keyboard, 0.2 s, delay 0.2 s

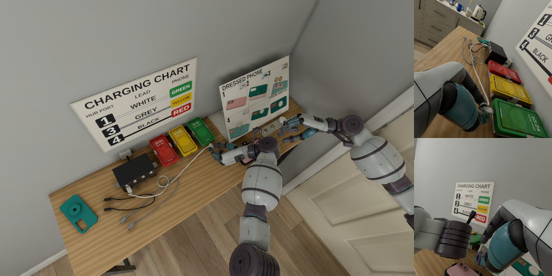R 398 756 471, -68 71 -18, -71 -58 40, 9, tips 22 37 154, 23 79 155, 8 54 92. L 110 881 468, -60 53 60, 66 -9 74, 0, tips 20 -45 153, 24 -72 155, 9 -56 79. Base. Camera 926, 8 86 51, 100 -9 0

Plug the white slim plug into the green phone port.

R> x1 L> w1
